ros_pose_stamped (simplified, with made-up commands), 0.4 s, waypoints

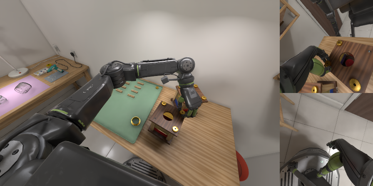R -63 -312 445, 37 52 -77, -38 -67 -64, 96, tips 15 -12 123, 21 106 124, 4 106 125, -13 107 122, -28 104 102. L 391 -98 1016, -1 0 -100, 73 68 -1, 19, tips 15 -30 124, 24 -63 125, 6 -63 126, -10 -42 56, -22 -41 51. Base. Head 19 48. Camera 95 24 1424, 63 22 -74, 32 -95 0
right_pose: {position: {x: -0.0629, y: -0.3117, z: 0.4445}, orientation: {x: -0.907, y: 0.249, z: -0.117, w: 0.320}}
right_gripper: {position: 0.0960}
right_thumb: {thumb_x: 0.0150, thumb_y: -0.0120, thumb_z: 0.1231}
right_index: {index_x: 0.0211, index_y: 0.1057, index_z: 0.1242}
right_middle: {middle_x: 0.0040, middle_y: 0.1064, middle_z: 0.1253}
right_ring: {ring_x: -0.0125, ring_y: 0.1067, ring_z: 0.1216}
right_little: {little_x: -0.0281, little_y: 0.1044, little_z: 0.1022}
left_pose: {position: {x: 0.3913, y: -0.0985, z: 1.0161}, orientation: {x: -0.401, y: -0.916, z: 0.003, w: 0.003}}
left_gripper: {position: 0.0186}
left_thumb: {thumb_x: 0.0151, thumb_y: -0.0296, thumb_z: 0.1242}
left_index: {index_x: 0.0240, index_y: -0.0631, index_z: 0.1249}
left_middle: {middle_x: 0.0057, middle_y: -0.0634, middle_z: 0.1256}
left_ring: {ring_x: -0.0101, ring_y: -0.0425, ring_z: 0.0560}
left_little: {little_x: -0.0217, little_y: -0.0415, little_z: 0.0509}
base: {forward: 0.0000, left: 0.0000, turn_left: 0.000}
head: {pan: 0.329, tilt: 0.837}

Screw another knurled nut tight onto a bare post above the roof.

right_pose: {position: {x: -0.0631, y: -0.3121, z: 0.4446}, orientation: {x: -0.907, y: 0.248, z: -0.118, w: 0.320}}
right_index: {index_x: 0.0211, index_y: 0.1056, index_z: 0.1243}
right_ring: {ring_x: -0.0126, ring_y: 0.1067, ring_z: 0.1216}
left_pose: {position: {x: 0.3912, y: -0.0987, z: 1.0163}, orientation: {x: -0.460, y: -0.888, z: 0.002, w: 0.004}}
left_gripper: {position: 0.0298}
left_thumb: {thumb_x: 0.0157, thumb_y: -0.0227, thumb_z: 0.1245}
left_index: {index_x: 0.0232, index_y: -0.0696, index_z: 0.1252}
left_middle: {middle_x: 0.0057, middle_y: -0.0710, middle_z: 0.1259}
left_ring: {ring_x: -0.0099, ring_y: -0.0415, ring_z: 0.0583}
left_little: {little_x: -0.0210, little_y: -0.0407, little_z: 0.0517}
base: {forward: 0.0001, left: -0.0001, turn_left: 0.000}
